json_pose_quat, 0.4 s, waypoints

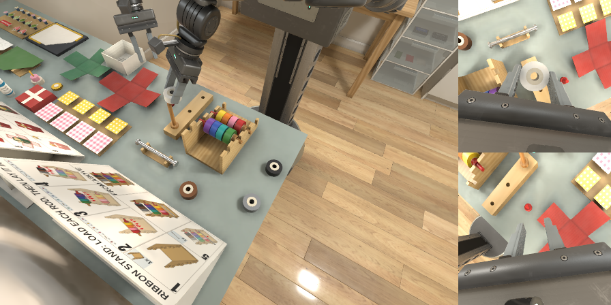R 519 -265 982, 22 40 -89, 87 -50 0, 34. L 596 -89 987, 39 -22 -89, -50 -87 0, 47. Camera 903 304 1437, -45 -29 -84, -58 81 3
{"right": {"position": [0.519, -0.265, 0.982], "rotation": [0.119, -0.842, -0.486, -0.202], "gripper": 0.034}, "left": {"position": [0.596, -0.089, 0.987], "rotation": [0.058, 0.940, -0.250, 0.225], "gripper": 0.047}}

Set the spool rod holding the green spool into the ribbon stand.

{"right": {"position": [0.520, -0.265, 0.982], "rotation": [0.119, -0.842, -0.486, -0.201]}, "left": {"position": [0.610, -0.097, 0.979], "rotation": [0.058, 0.940, -0.250, 0.227], "gripper": 0.038}}
